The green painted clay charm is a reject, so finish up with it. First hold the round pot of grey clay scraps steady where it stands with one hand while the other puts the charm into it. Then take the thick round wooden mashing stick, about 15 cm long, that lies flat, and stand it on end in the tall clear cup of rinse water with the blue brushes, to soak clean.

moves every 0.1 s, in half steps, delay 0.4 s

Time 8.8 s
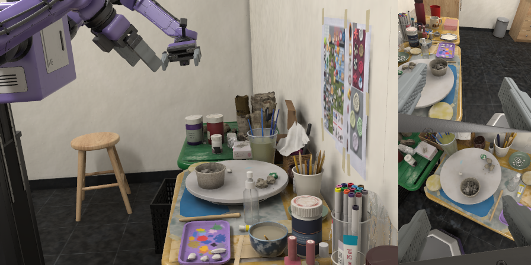C516 R468531500552576540557505418094e379524432 L480546601492528404401508511094e421481680

hold
R500504500 L500504500
R500516500e500516500 L500516500e500516500
R500534500e500534500 L500534500e500534500
R500550500e500550500 L500550500e500548500
R500560500e496556502 L500560500e504554500
R500556500e496552502 L500556500e504552500
R500548500e498546500 L500550500e502548500
R500542500e502542500 L500542500e498544500
R500544500e502544500 L500542500e498544500
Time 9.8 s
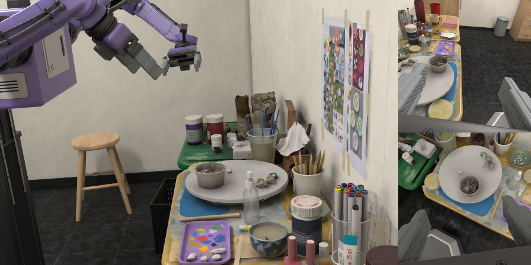C516 R468537500551576540557505418094e379530432 L480551601492529404401508511094e421486680

R500544500e500546500 L500544500e498544500
R500544500e500546500 L500546500e500546500
R500538500e502542498 L500540500e498542500
R500524500e504530498 L500524500e494532502
hold
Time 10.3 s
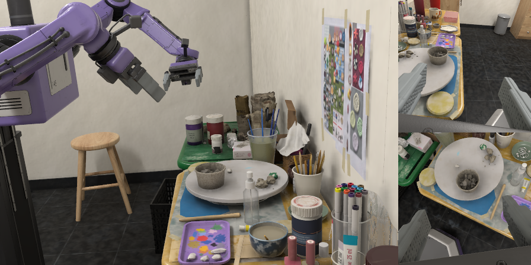C516 R468549500552576540557505418094e378541432 L480563601492528404401508511094e422498680

hold
hold
hold
hold
R502504502 L507502492500498500500
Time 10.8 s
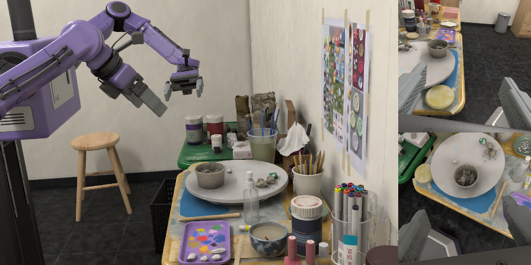C516 R468556500552576540557505418094e379549432 L480570601492528404401508511094e421506680

R504508504500500498500 L516504479502494502493
R508516507502498496500 L531506460504488502500
R511522509502498494500 L547510441506482502491
R517530511504498494500 L560512424508476505500
R521536514505498492500 L569514413508472507492
